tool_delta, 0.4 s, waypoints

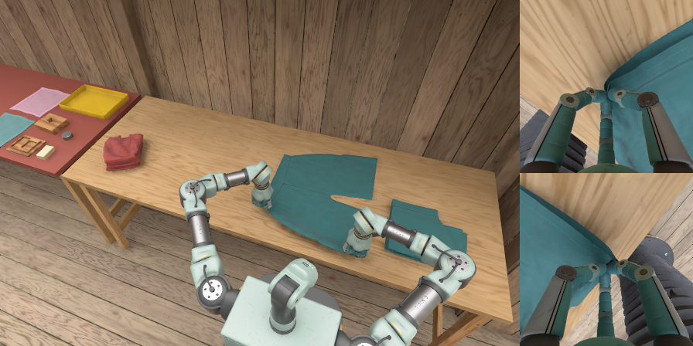R 338 1161 635, 2 100 5, -37 5 -93, 0, tips 0 -8 143, 8 5 143, -7 1 142. L -18 1180 885, 2 100 6, 37 -6 93, 0, tips 0 11 144, 5 -4 142, -5 -3 142. Base. Camera 1226, -2 74 67, 100 3 0

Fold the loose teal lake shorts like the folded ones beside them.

R500520485501500500520t500519487i473485478m525489479 L501474492499500500520t500479487i476515480m523513480 B500500500
